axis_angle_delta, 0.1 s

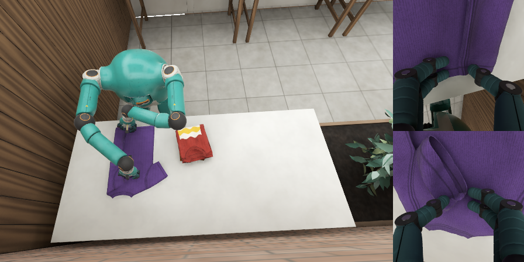R 616 -42 832, 1 -26 -97, -1 97 -26, 28, tips 0 -23 145, 12 22 146, -12 22 147. L 311 -93 828, 0 -36 -93, 1 -93 36, 28, tips 0 23 145, 12 -22 146, -12 -22 147. Base. Camera 895 377 1963, -43 -2 -90, 4 100 -4

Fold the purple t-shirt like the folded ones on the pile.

right position: 0.0 0.2 0.0; gripper: 2.8; thumb: 0.0 0.0 0.0; index: 0.0 0.0 0.0; middle: 0.0 0.0 0.0
left position: 0.0 0.2 0.1; gripper: 2.8; thumb: 0.0 0.0 0.0; index: 0.0 0.0 0.0; middle: 0.0 0.0 0.0
base: 0.0 0.0 0.0
